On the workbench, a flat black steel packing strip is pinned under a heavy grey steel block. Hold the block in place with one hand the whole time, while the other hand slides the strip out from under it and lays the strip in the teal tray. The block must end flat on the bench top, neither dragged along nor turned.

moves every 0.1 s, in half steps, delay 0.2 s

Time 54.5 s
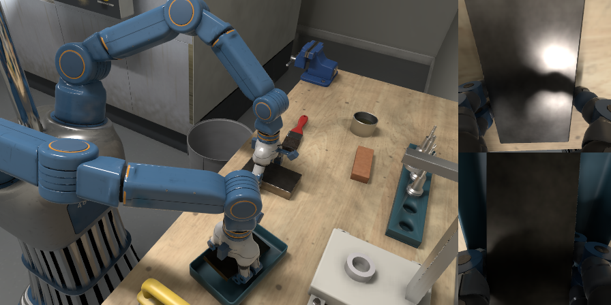C540 R512673361499600500575500433038t500465614i514529617m485523615e436610364 L536671437506600497451500413084t500550616i515444617m485444617e478577476

R501486502t500482501i501519500m499526500
R501488502t500486500i500515499m500522498
R500494500t500488499m500516498
R500500500t500497500i500505500m500507500
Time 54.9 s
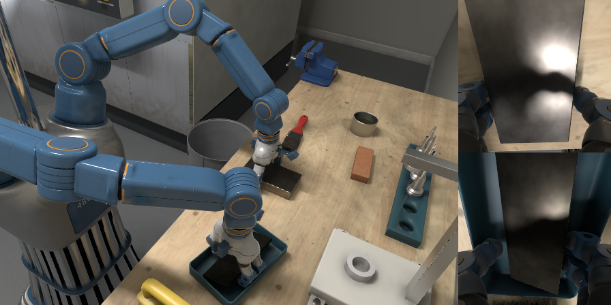C540 R512670361500600500575500433068t500452616i515543617m485542617e435609364 L536671437506600497451500413084t500550616i515444617m485444617e478577476

Rt500501500i500498500m500498501
R500504500t500508500i500492501m500492501
Rt500514499i500486500m500486500
R500498500t500516498i500486499m500485499 Lt500485499i502513501m500513501
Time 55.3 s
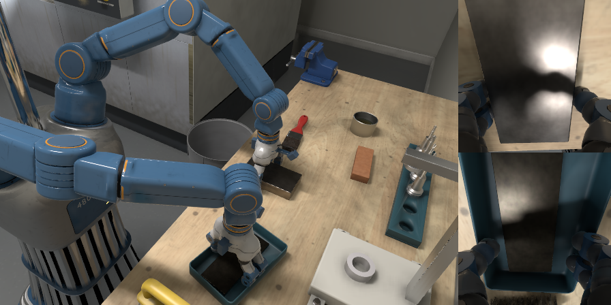C540 R512668361500600500575500433078t500449616i515550617m485550617e435608364 L536671437506600497451500413084t500550616i515444617m485444617e478577475

R500480500t500508499i500493499m500493499 Lt500495500i501505501m500504501
R500458500t500495500i500504500m500505500 Lt500501500i500499500m500499500
R496444499503502495500t500487501i500511501m500512501 Lt500501500i500499500m500499500
R488442502507506489500t500487501i500511501m500512501 L500504500t500501500i500498500m500498500
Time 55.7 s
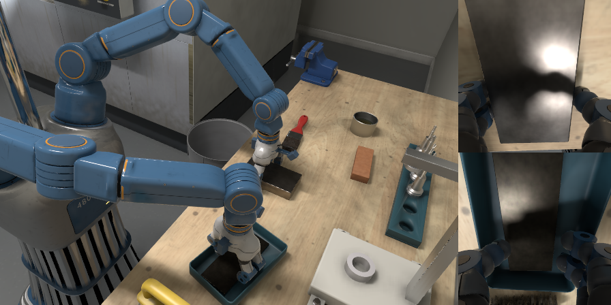C540 R512667361500600500575500433051t500463615i515537617m485537616e435607364 L536671437506600497451500413085t500551616i515444617m485443617e478577475

R479448500514510483500 L498484499t500502500i500498500m500498500
R471458502519512480500t500496500 L496462501t500507500i500494500m500494500
R466462504520514477500 L495444504499500496500t500514500i500489500m500491500
R463462503521514475500 L490438509496502493500i500493500m500493500
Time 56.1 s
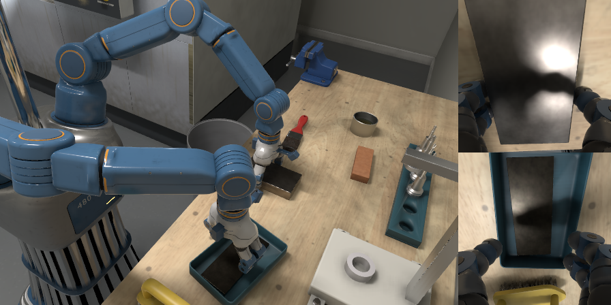C540 R510655361507600505572498430074t500451616i515547618m485548617e428599356 L537671437506600497451500413089t500553616i515442617m485441617e478577476

R465462502521514475500 L485440519491504486500i500496500
R468464504521514475500 L479448527487504479500t500503500i500501500m500501500
R468466504522512476500 L475452533484504476500m500501500
R468466504520512477500 L473454535482506474500
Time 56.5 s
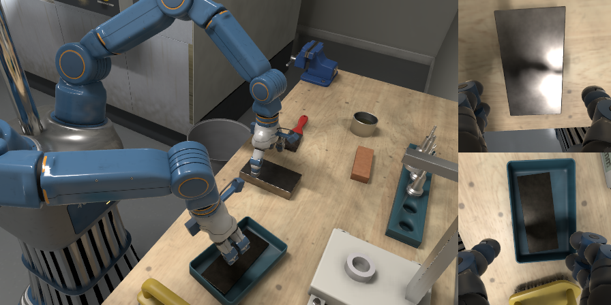C540 R502647361527595518563497423077t500449616i515549618m485549617e411592340 L535658439512599493450500414110t500566616i515433617m485433617e472567480

R471470502517512480500 L475458533482506474500
R476474503516510483500 L476460530484504476500
R482480503512508486500 L479464527487504479500
R485486500509506489500 L482470524488504483500
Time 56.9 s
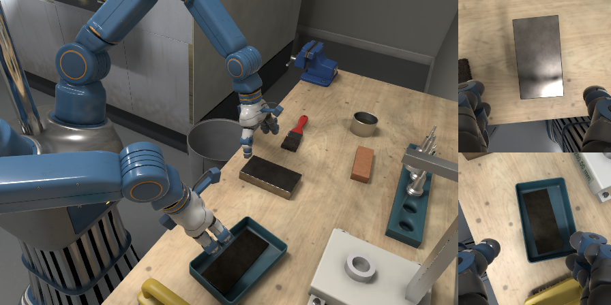C540 R496640362545585528555498416077t500449616i515549618m485549617e396589332 L529648447531593480446499416110t500567616i515434618m485434617e459554492

R492492500 L487476519491504486500
L490482514493502490500
L494492508
hold
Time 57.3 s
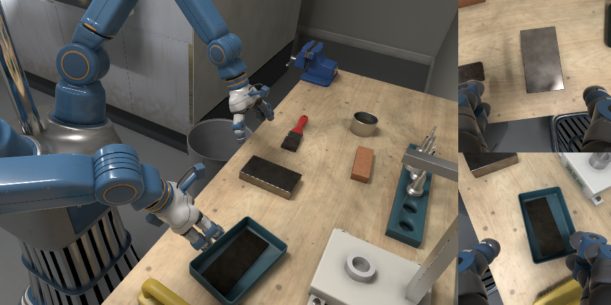C540 R492637362553579531551500414077t500449616i515549618m485549617e388589329 L525641452543586471444500417110t500567616i515434618m485434617e449548498

L500500500500500500500
hold
hold
hold
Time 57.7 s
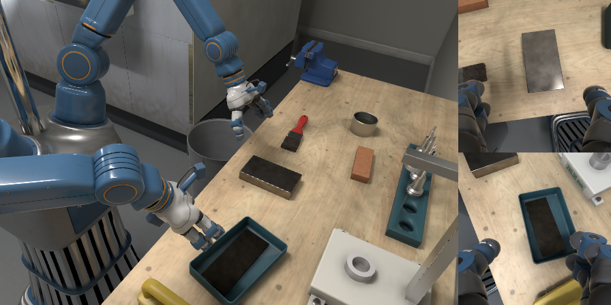C540 R493637362553579531551500414077t500449616i515549618m485549617e388589329 L524640453545584469444500417110t500567616i515434618m485434617e447547500

hold
hold
hold
hold
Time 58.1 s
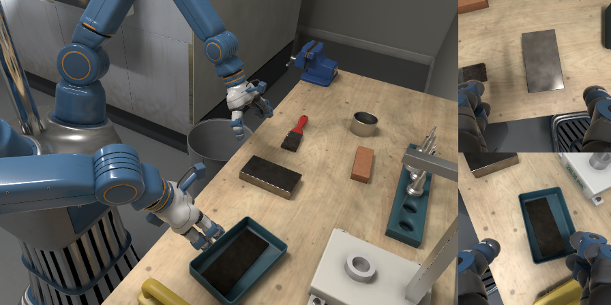C540 R493637362553579531551500414077t500449616i515549618m485549617e388589329 L524640453545584469444500417110t500567616i515434618m485434617e447547500

hold
hold
hold
hold
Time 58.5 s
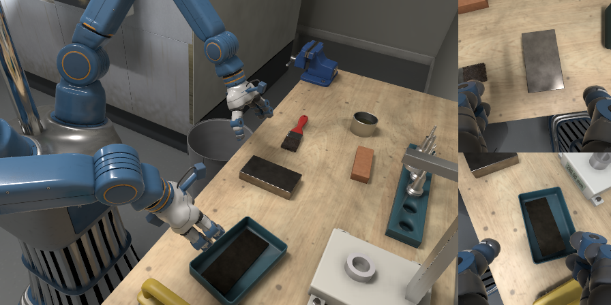C540 R493637362553579531551500414077t500449616i515549618m485549617e388589329 L524640453545584469444500417110t500567616i515434618m485434617e447547500

done
